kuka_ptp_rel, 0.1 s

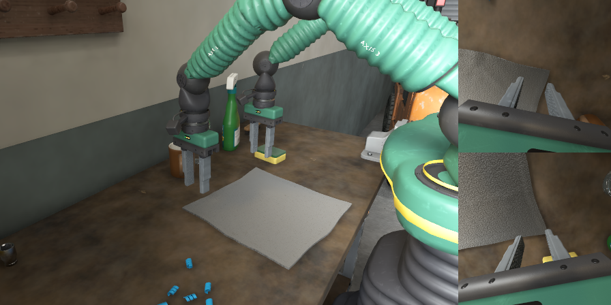R joints -8 50 14 82 -14 50 -57, 555 -48 80, 0 0 -100, 99 -12 0, 44. L joints 16 51 19 81 -19 51 -89, 578 231 80, 0 0 -100, 99 -12 0, 44. Torso joints 745. Camera 105 783 478, 52 -76 -40, -82 -57 2

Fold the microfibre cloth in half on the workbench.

R: PTP_REL {A1 -0.23, A2 0.92, A3 -0.16, A4 -0.22, A5 -0.16, A6 -0.69, A7 0.19}
L: PTP_REL {A1 -0.24, A2 1.07, A3 -0.19, A4 -0.75, A5 -0.19, A6 -0.31, A7 0.05}
